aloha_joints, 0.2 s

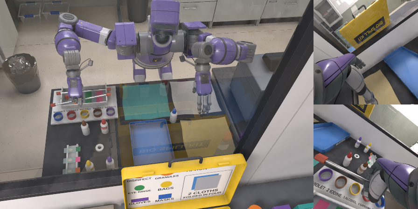R joints 104 119 -59 127 96 -60 20, 368 -432 123, -7 4 -100, 99 -8 -7, 0, tips 17 36 106, 19 55 108, 7 45 64, -10 43 57. L joints 149 36 -77 105 79 -97 67, 546 88 262, 0 0 -100, -100 0 0, 96, tips 15 12 123, 21 -106 124, 4 -106 125, -13 -107 122. Torso joints 237. Base. Camera 1295 -255 1169, -63 14 -76, 16 99 5
[2.608, 0.635, -1.343, 1.832, 1.381, -1.689, 1.161, 1.00, 0.015, 0.012, 0.123, 0.021, -0.106, 0.124, 0.004, -0.106, 0.125, -0.013, -0.107, 0.122, 1.824, 2.070, -1.026, 2.224, 1.680, -1.041, 0.341, 0.00, 0.017, 0.036, 0.106, 0.019, 0.055, 0.108, 0.007, 0.045, 0.064, -0.010, 0.043, 0.057, 0.237, 0.000, 0.000, 0.000]

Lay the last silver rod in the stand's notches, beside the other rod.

[2.610, 0.635, -1.342, 1.831, 1.382, -1.691, 1.161, 1.00, 0.015, 0.012, 0.123, 0.021, -0.106, 0.124, 0.004, -0.106, 0.125, -0.013, -0.107, 0.122, 1.862, 2.150, -1.062, 2.274, 1.712, -1.046, 0.302, 0.00, 0.018, 0.040, 0.105, 0.019, 0.051, 0.106, 0.007, 0.045, 0.064, -0.010, 0.043, 0.057, 0.236, 0.000, 0.000, 0.000]
